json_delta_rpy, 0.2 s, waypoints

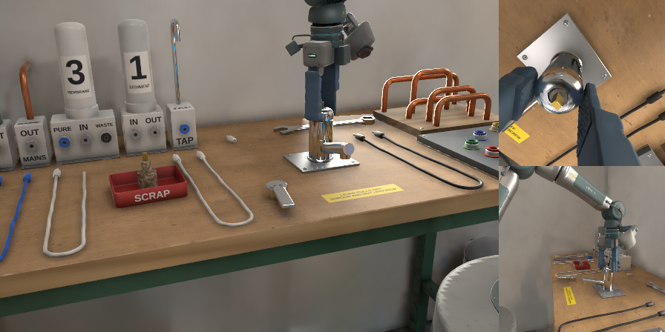R 550 140 108, 3 -4 -100, 69 -73 5, 48. Camera -399 479 360, 92 -16 -35, -19 -98 -3

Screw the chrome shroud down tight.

{"arm": {"position": {"x": 0.7, "y": 1.8, "z": 0.9}, "rotation": {"roll": 0.1, "pitch": 0.0, "yaw": -4.0}, "grip": 0.71}}
